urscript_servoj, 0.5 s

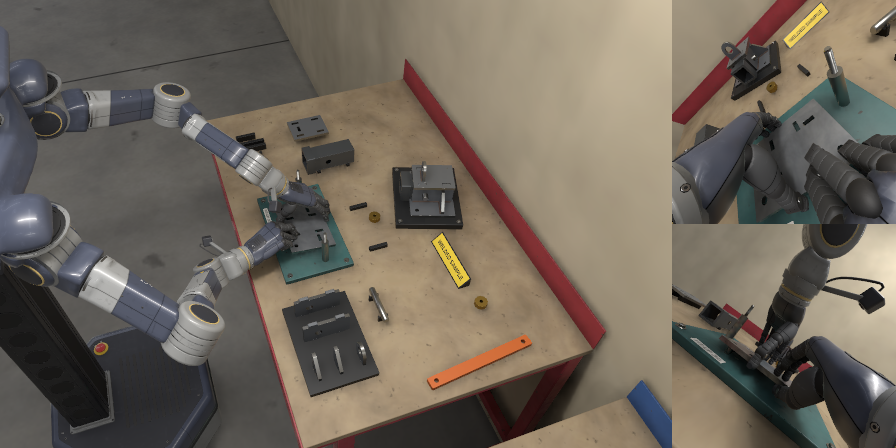R joints 37 64 -131 90 -52 -59 130, 560 -51 39, 71 25 -66, 62 22 75, 10, tips 15 32 125, 24 56 126, 6 57 126, -10 43 56, -22 41 51. L joints 10 70 -89 65 41 -64 62, 609 -4 32, -5 0 -100, -100 6 5, 96, tips 16 16 121, 21 -112 120, 4 -114 122, -13 -109 120, -28 -105 102. Torso joints 580. Base. Camera 367 -983 1197, 21 61 -76, 94 -33 0
servoj([0.6375, 1.1148, -2.2790, 1.5636, -0.9030, -1.0267, 2.2663]) # right
rq_move(230) # right
set_thumb([0.015, 0.032, 0.125]) # right
set_index([0.024, 0.056, 0.126]) # right
set_middle([0.006, 0.057, 0.126]) # right
set_ring([-0.010, 0.043, 0.056]) # right
set_little([-0.022, 0.041, 0.051]) # right
servoj([0.1671, 1.2185, -1.5455, 1.1319, 0.7169, -1.1144, 1.0819]) # left
rq_move(0) # left
set_thumb([0.016, 0.016, 0.121]) # left
set_index([0.021, -0.112, 0.120]) # left
set_middle([0.004, -0.114, 0.122]) # left
set_ring([-0.013, -0.109, 0.120]) # left
set_little([-0.028, -0.105, 0.102]) # left
set_torso([0.580])
set_base([0.000, 0.000, 0.0000])

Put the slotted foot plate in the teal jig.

servoj([0.6410, 1.1208, -2.2785, 1.5761, -0.8907, -1.0238, 2.2562]) # right
rq_move(255) # right
set_thumb([0.016, 0.049, 0.119]) # right
set_index([0.023, 0.052, 0.124]) # right
set_middle([0.005, 0.049, 0.122]) # right
set_little([-0.021, 0.041, 0.052]) # right
servoj([0.1431, 1.2304, -1.5225, 1.0869, 0.7699, -1.1497, 1.0565]) # left
set_thumb([0.015, 0.019, 0.119]) # left
set_index([0.020, -0.114, 0.118]) # left
set_middle([0.004, -0.116, 0.119]) # left
set_ring([-0.013, -0.111, 0.119]) # left
set_little([-0.028, -0.109, 0.099]) # left
